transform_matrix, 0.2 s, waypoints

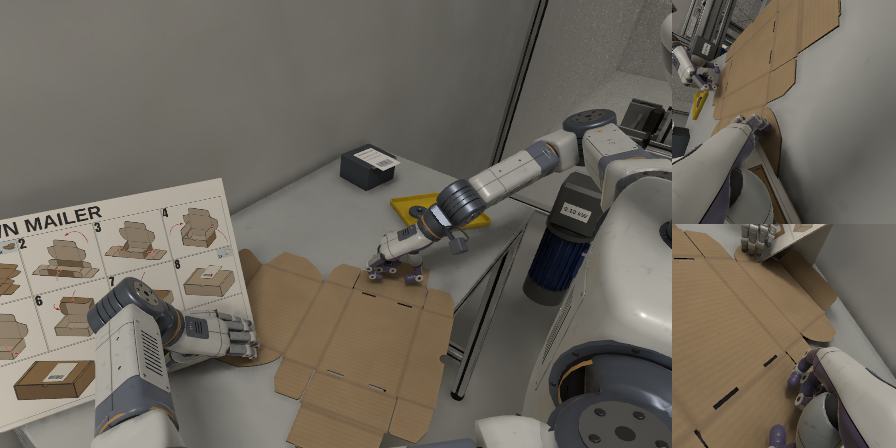R 427 -216 19, 0 0 -100, 85 53 0, 28, tips 16 17 107, 16 76 108, 6 43 74, -10 41 66, -22 39 59. L 600 154 6, 29 -13 -95, 62 78 8, 96, tips 15 36 106, 20 -130 106, 4 -130 108, -13 -131 104, -31 -125 83. Base. Camera 171 491 675, 41 -71 -57, -84 -54 7
right matrix: -0.527 0.850 0.004 0.427 0.850 0.527 -0.004 -0.216 -0.006 0.001 -1.000 0.019; gripper: 0.028; thumb: 0.016 0.017 0.107; index: 0.016 0.076 0.108; middle: 0.006 0.043 0.074; ring: -0.010 0.041 0.066; little: -0.022 0.039 0.059
left matrix: -0.730 0.616 0.295 0.600 0.608 0.783 -0.131 0.154 -0.311 0.084 -0.947 0.006; gripper: 0.096; thumb: 0.015 0.036 0.106; index: 0.020 -0.130 0.106; middle: 0.004 -0.130 0.108; ring: -0.013 -0.131 0.104; little: -0.031 -0.125 0.083
base: 0.000 0.000 0.000

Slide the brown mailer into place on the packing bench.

right matrix: -0.540 0.841 -0.005 0.426 0.841 0.540 -0.004 -0.216 -0.001 -0.007 -1.000 0.006; thumb: 0.016 0.016 0.106; index: 0.016 0.076 0.107; middle: 0.006 0.044 0.075; little: -0.021 0.039 0.059
left matrix: -0.705 0.638 0.310 0.602 0.641 0.760 -0.109 0.153 -0.305 0.122 -0.945 -0.005; index: 0.024 -0.124 0.112; little: -0.030 -0.125 0.084
